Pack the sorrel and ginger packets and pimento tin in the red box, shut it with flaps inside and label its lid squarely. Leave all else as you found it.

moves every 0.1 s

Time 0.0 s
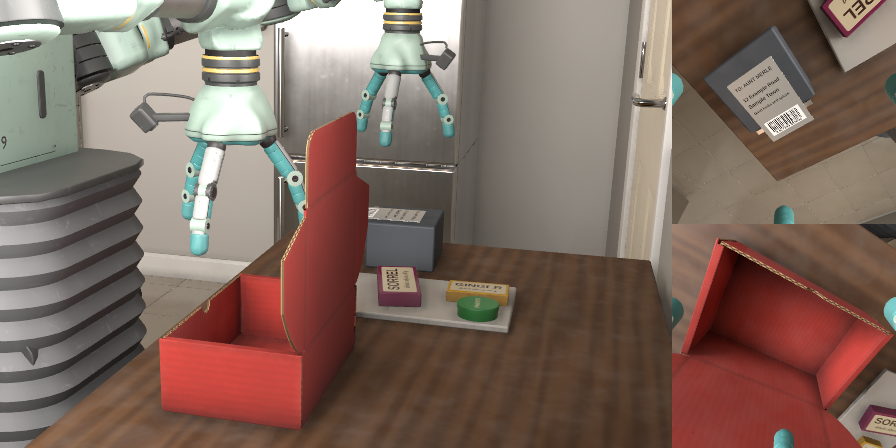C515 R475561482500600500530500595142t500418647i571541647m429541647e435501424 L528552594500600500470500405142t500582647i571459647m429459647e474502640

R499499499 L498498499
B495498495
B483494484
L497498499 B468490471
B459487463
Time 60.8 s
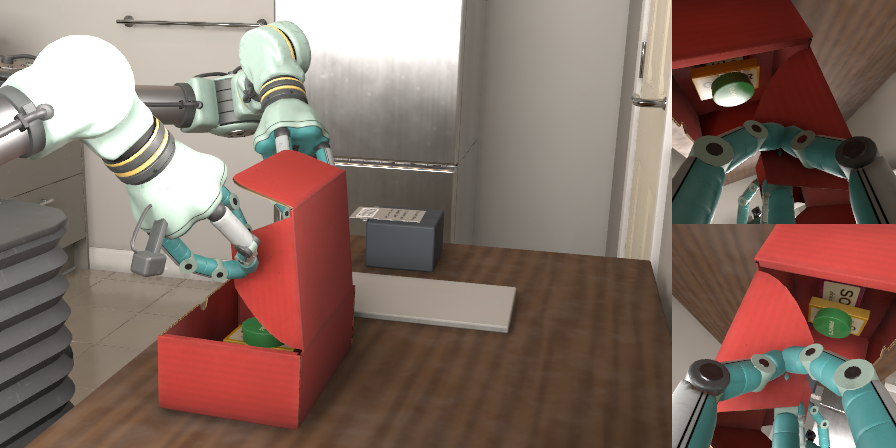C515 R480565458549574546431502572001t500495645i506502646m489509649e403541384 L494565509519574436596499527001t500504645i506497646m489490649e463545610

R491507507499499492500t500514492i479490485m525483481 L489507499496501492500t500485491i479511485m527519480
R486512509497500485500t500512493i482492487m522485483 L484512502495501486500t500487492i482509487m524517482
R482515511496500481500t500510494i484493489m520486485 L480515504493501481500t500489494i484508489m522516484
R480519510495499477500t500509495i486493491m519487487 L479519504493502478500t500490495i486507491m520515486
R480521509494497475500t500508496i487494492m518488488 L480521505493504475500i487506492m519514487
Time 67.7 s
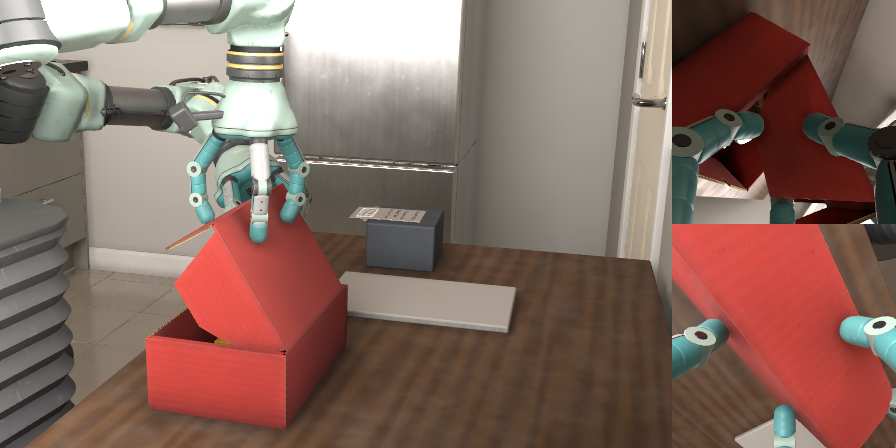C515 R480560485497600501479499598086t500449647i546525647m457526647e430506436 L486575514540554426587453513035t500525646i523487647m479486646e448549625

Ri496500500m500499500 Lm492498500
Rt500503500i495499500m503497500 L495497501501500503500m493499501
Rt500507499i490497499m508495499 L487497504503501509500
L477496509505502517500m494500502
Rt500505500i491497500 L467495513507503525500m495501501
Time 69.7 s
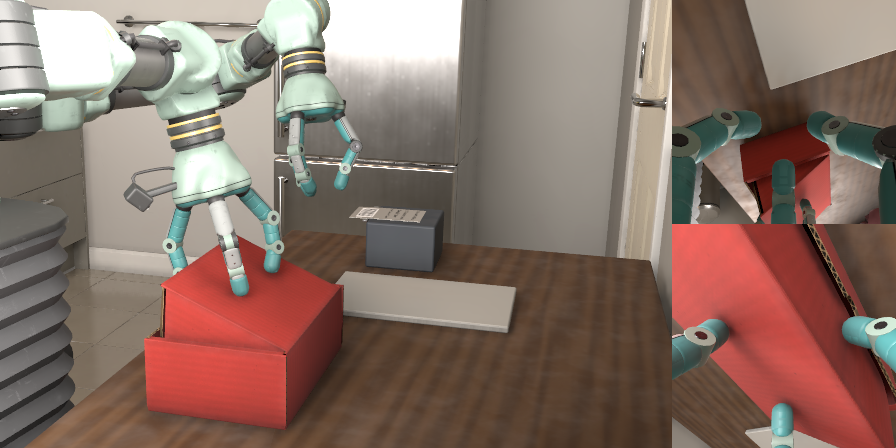C515 R475578487523597492481512597085t500450647i546526647m457523647e431515428 L498565552515594469599487506038t500527646i523486647m477486647e452536623

R499520499508500524500m507498499
R499516499506500517500t500503500i493496500m505498500 L499498499
R499511499t500500501i494497499m504500500
R499502499t500498501i495498500m502501501
R499491499t500495501i500501500m496504501
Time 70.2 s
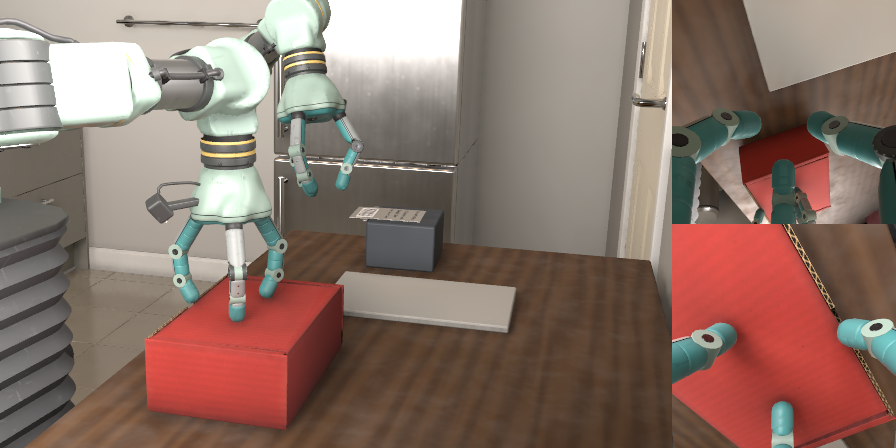C515 R475584487501600500480500598078t500455646i543525647m460522646e433521430 L498565552515594470599486507038t500527646i523486647m477486647e452536622

R498480498t500494500
R498468497500500501500t500497500m496504500
R497461488m499501500
R494460474
R492464459
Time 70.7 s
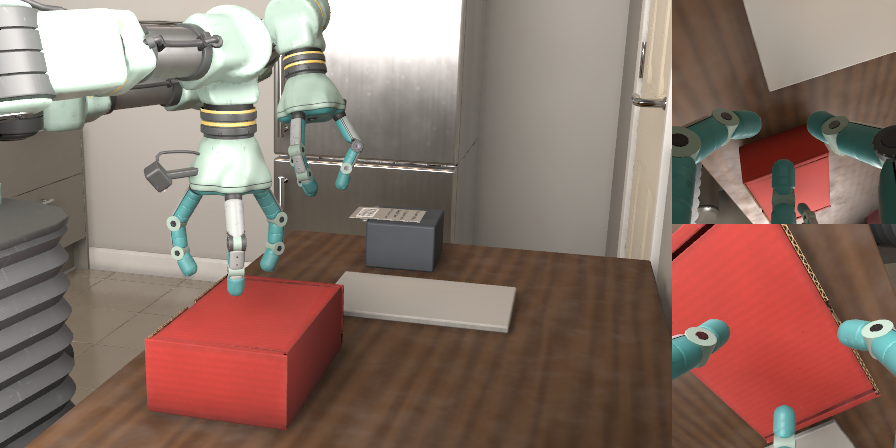C515 R474574485500600500480500598085t500450647i543525647m456526647e431514429 L498564552515594470599486507038t500527646i523486647m477486647e452536622

R490469447
R490474445
R491479449
R492484461
hold
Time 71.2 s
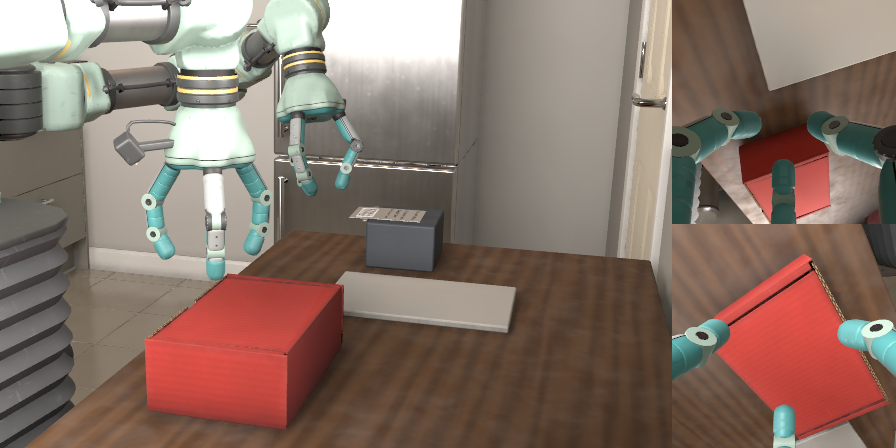C515 R471565467500600500480500598085t500450647i543525647m456526647e422508415 L498564551515594470599486507038t500527646i523486647m477486647e452536623

hold
R498497496
hold
hold
R499499499
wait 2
R500499499
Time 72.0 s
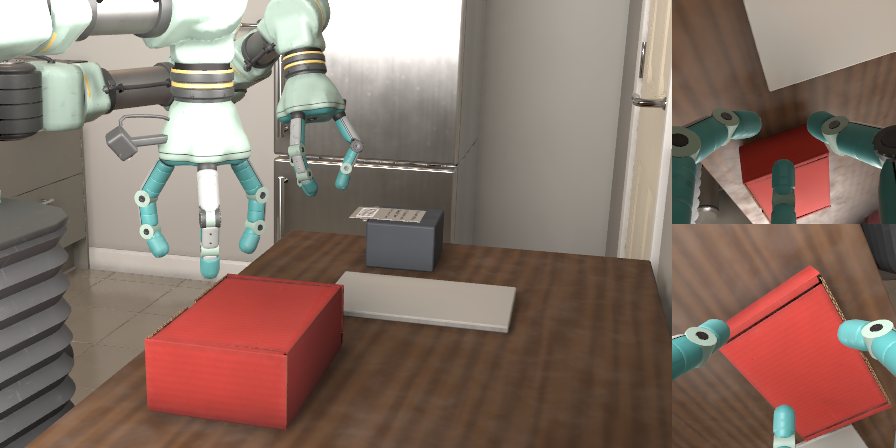C515 R471563463500600500480500598085t500450647i543525647m456526647e421507413 L498564552515594470599486507038t500527646i523486647m477486647e452536623

hold
hold
hold
hold
B499501504
B496502516
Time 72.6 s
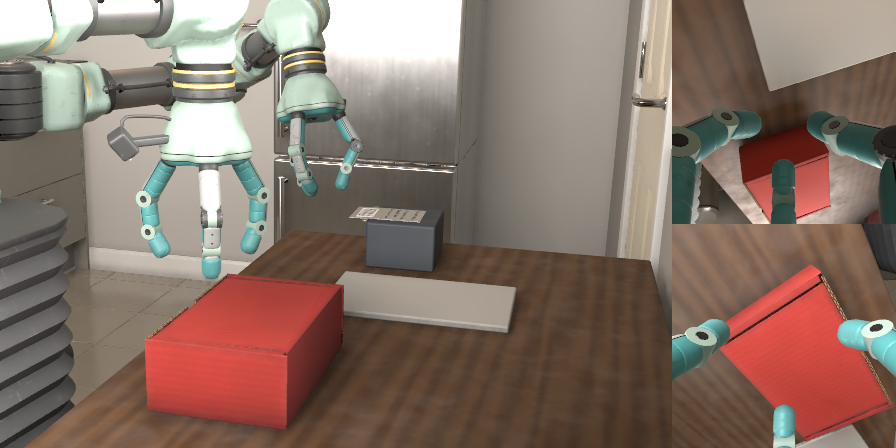C515 R471563463500600500480500598085t500450647i543525647m456526647e421507413 L498564552515594470599486507038t500527646i523486647m477486647e451536623

B491504533
B486506549
B482509562
B479510571
B478510574
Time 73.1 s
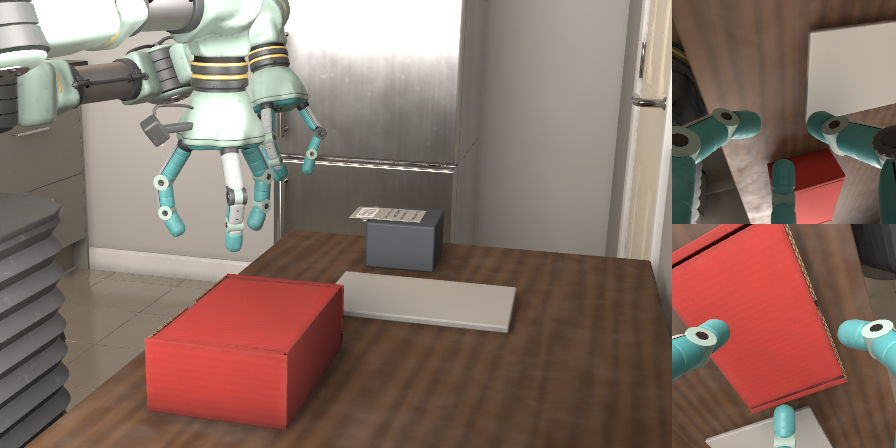C515 R472563489500600500463500593085t500450647i543525647m456526647e431506431 L484564581520594473596486524038t500527646i523486647m477486647e425536643

B479509571
B482508564
B486507553
B490505537
B495502519
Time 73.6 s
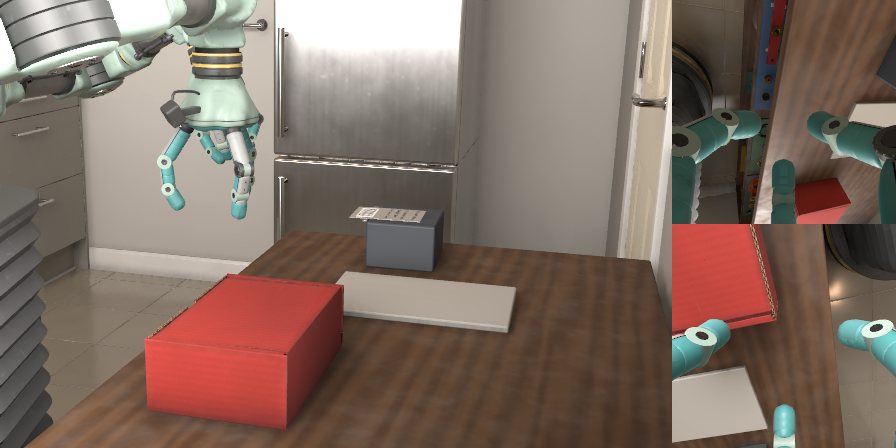C515 R467563519500600500445500584085t500450647i543525647m456526647e440507454 L460564611526594477589486543038t500527646i523486647m477486647e391536660

hold
hold
hold
hold
hold
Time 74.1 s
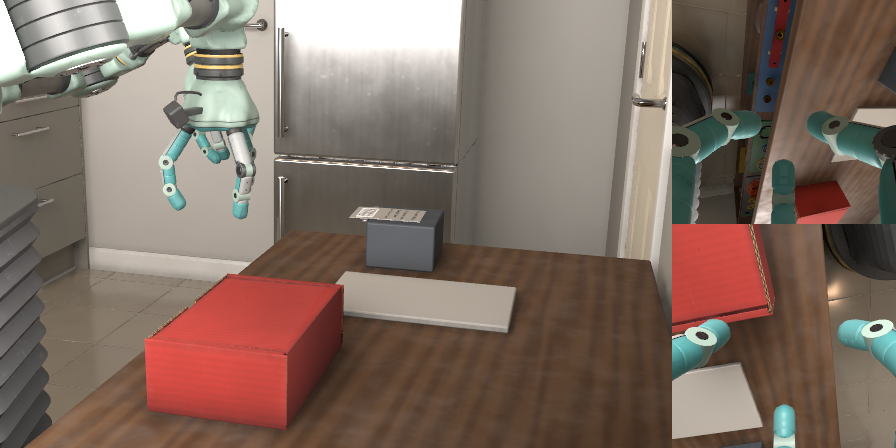C515 R467563520500600500444500583085t500450647i543525647m456526647e440507455 L459564612526594478589486544038t500527646i523486647m477486647e389536660

R498498499 L508502499501504492500t500498500i499501499m501501499
L521506497502509483500t500497499i495503498m505504498
L535512496505515471500t500498500i497502500m503502500
L545515496507519462500i498501500m502501500
L549517497511520456500t500496499i495503498m505503498
